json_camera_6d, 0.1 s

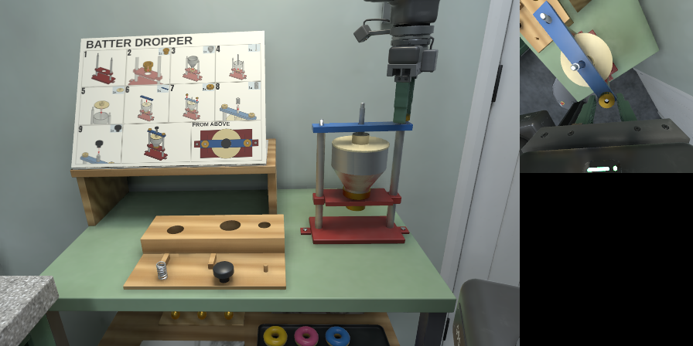R 267 -111 641, 4 93 36, 52 -32 79, 38. Camera 392, -4 -93 -36
{"arm": {"position": [0.267, -0.111, 0.641], "rotation": [-0.852, -0.155, 0.500, 0.522, -0.325, 0.788], "gripper": 0.038}}

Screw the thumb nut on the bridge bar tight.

{"arm": {"position": [0.267, -0.111, 0.641], "rotation": [-0.996, 0.010, 0.088, 0.079, -0.360, 0.930], "gripper": 0.038}}
